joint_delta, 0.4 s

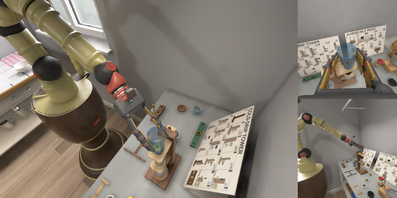R joints 1 -23 66 85 -101 14 -69, 698 -76 379, 78 -25 -57, -31 -95 0, 56. Torso joints 252. Base. Camera 827 -278 838, -39 56 -74, 87 49 -8

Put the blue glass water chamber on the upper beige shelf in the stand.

R499502501497500501501492 B500500500
